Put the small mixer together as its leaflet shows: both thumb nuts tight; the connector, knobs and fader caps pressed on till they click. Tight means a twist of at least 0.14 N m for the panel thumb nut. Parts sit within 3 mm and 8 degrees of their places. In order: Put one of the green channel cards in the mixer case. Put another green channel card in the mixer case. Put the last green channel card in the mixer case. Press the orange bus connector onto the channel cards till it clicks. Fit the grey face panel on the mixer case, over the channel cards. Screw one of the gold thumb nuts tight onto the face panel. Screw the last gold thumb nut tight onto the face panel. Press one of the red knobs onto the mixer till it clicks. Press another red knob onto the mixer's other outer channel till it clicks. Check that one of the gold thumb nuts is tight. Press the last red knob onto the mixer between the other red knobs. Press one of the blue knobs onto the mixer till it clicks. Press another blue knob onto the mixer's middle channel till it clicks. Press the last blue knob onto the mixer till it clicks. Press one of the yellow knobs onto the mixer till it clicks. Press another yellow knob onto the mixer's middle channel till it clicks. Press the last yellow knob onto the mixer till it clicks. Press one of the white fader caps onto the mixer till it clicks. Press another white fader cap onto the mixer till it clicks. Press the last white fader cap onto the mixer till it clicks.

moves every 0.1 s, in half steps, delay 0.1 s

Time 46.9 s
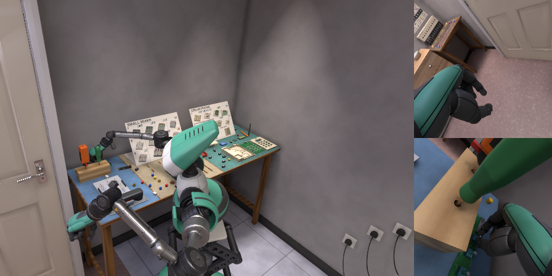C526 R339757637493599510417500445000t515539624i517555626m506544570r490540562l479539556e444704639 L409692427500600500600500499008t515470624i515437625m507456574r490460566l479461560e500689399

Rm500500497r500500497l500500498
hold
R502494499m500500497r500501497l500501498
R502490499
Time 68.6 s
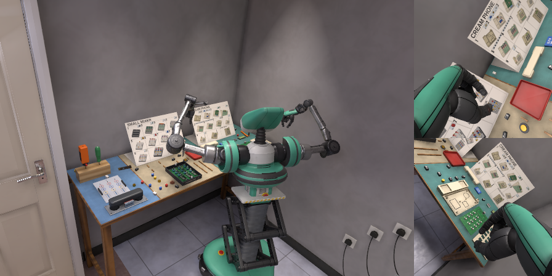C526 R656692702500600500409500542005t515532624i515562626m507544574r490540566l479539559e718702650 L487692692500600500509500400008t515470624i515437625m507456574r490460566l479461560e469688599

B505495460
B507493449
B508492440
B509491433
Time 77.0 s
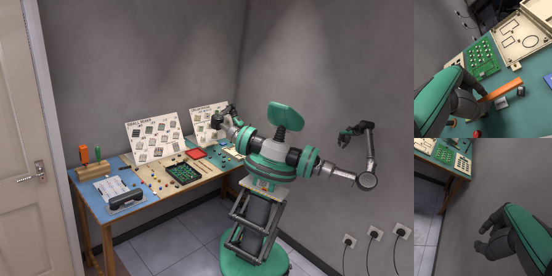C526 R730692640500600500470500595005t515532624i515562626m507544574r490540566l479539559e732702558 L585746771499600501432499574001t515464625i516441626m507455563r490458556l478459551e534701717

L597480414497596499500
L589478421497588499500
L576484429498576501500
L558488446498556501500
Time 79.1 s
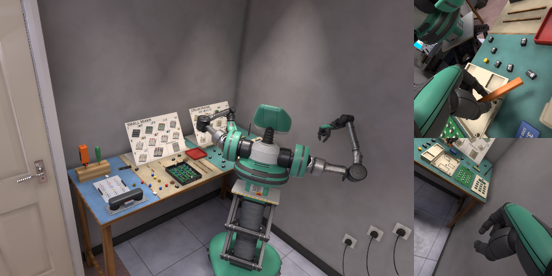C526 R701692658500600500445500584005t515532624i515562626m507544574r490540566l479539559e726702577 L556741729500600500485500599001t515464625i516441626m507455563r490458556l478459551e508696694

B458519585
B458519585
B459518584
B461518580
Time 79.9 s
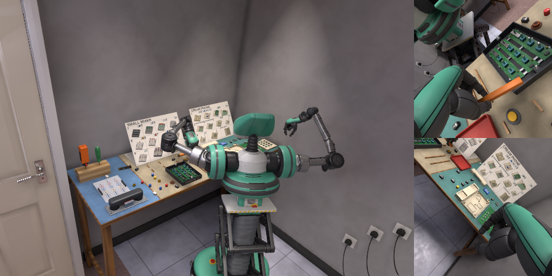C526 R649692667500600500415500552005t515532624i515562626m507544574r490540566l479539559e706702606 L487741669500600500444500583001t515464625i516441626m507455563r490458556l478459551e459696617

B481510539
B487507527
B493503515
hold
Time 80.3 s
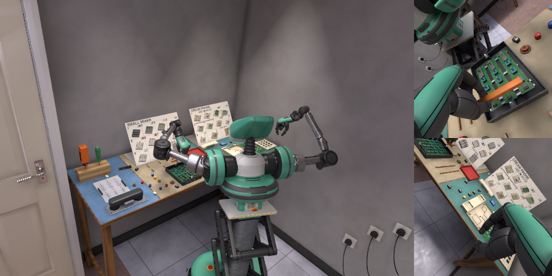C526 R637692666500600500410500543005t515532624i515562626m507544574r490540566l479539559e698702612 L476741652500600500436500577001t515464625i516441626m507455563r490458556l478459551e452696594

hold
hold
hold
hold
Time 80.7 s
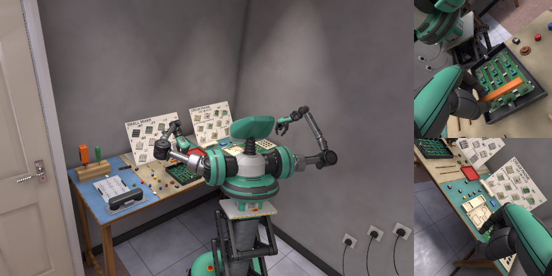C526 R637692667500600500410500543005t515532624i515562626m507544574r490540566l479539559e698702613 L476741652500600500436500577001t515464625i516441626m507455563r490458556l478459551e451696593

hold
hold
hold
hold
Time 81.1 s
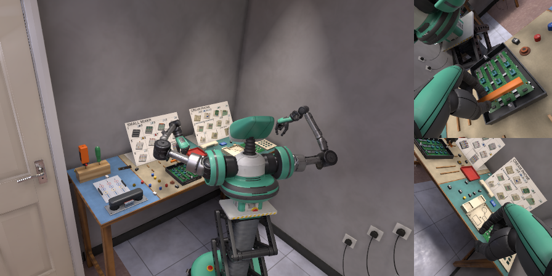C526 R637692667500600500410500543005t515532624i515562626m507544574r490540566l479539559e698702613 L476741652500600500436500577001t515464625i516441626m507455563r490458556l478459551e451696593

hold
L499510498
L499522498
L499542498
L499552498500498500500
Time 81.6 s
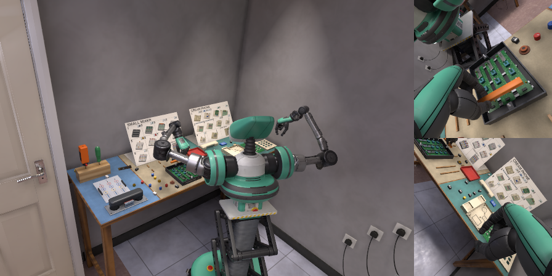C526 R637692667500600500410500543005t515532624i515562626m507544574r490540566l479539559e698702613 L476743652500600500436500577001t515464625i516441626m507455563r490458556l478459551e451697593

L499548498
L499532498
L501516497
Lt502489496i502510497r500499499
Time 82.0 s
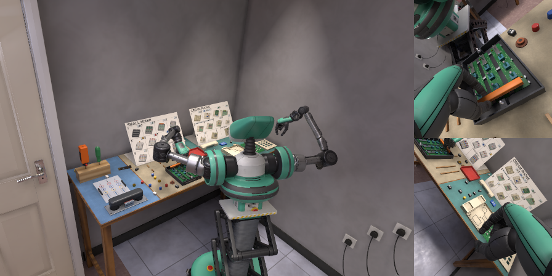C526 R637692667500600500410500543005t515532624i515562626m507544574r490540566l479539559e698702613 L475752652500600500435500576001t515464625i516441626m507455563r490458556l478459551e451700592

L500500500
hold
hold
L498498501500498500500
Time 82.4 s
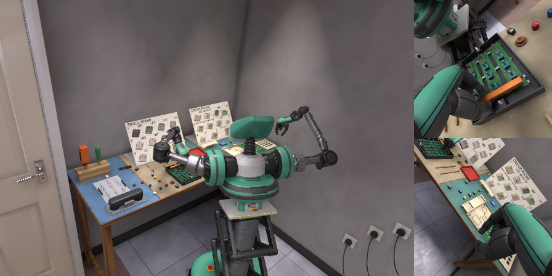C526 R637692667500600500410500543005t515532624i515562626m507544574r490540566l479539559e698702613 L475753652500600500435500576000t516463624i516441626m507455563r490457556l478459551e451700592

L496500500500496500500
L496502500
L497506499
L500506500
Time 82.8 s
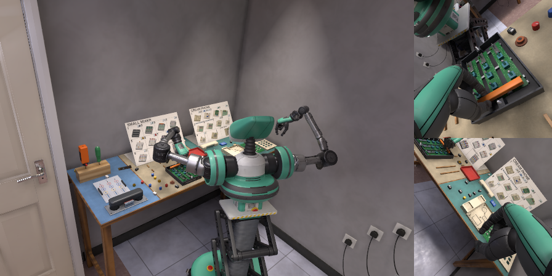C526 R637692667500600500410500543005t515532624i515562626m507544574r490540566l479539559e698702613 L475753652500600500434500575000t516463624i516441626m507455563r490457556l478459551e451700592

L503506501
L504504500
L503504498
L502504499
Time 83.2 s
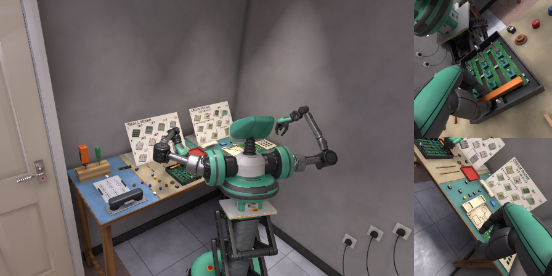C526 R637692667500600500410500543005t515532624i515562626m507544574r490540566l479539559e698702613 L475754652500600500434500575000t516463624i516441626m507455563r490457556l478459551e451700592

L500504500
L500504500
hold
L500502500
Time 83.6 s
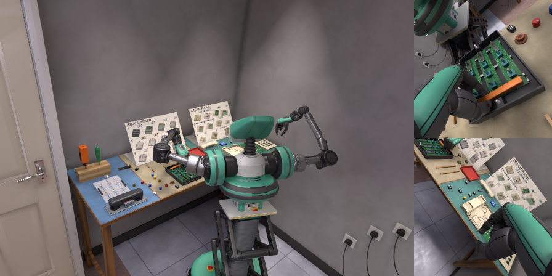C526 R637692667500600500410500543005t515532624i515562626m507544574r490540566l479539559e698702613 L475755652500600500434500575000t516463624i516441626m507455563r490457556l478459551e451701592

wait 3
Lt500495499i500505499
Lt500501500i500501500
Li500499500
Lt500502500i500499500
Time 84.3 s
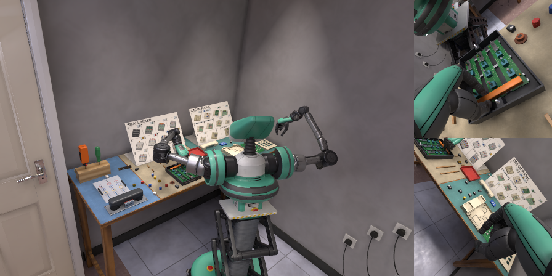C526 R637692667500600500410500543005t515532624i515562626m507544574r490540566l479539559e698702613 L475755652500600500434500575001t516464624i516440627m507455563r490457556l478459551e451701592

Lt500502500i500498500
Lt500502500i500497500
Lt500504500i499495499m500502503r500501504l500500503
L499498498t500503500i499498499m500501503r500501503l500501503
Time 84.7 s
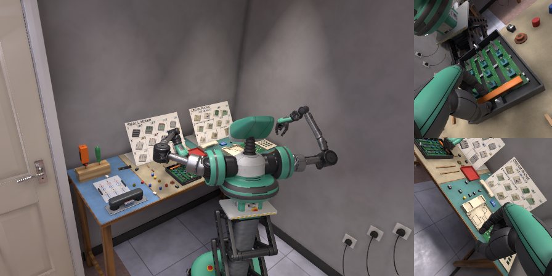C526 R637692667500600500410500543005t515532624i515562626m507544574r490540566l479539559e698702613 L475756652500600500434500575005t516467624i516438627m507455563r490457556l478459551e451701592

Lm500501507r500502506l501502506
Lr500501504l500501504
Ll500500503
Lm499500502r500500502l500500502
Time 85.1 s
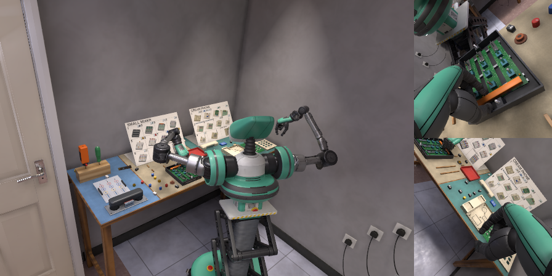C526 R637692667500600500410500543005t515532624i515562626m507544574r490540566l479539559e698702613 L475756652500600500434500575008t515469624i515436626m507457570r490459562l478460556e451701592

L500496500i500501499m499500502r500500502
L500490500m500500502r500500502
L500484500502500499500i500501500m500500502r500500502l501500501
L500480500m500500502
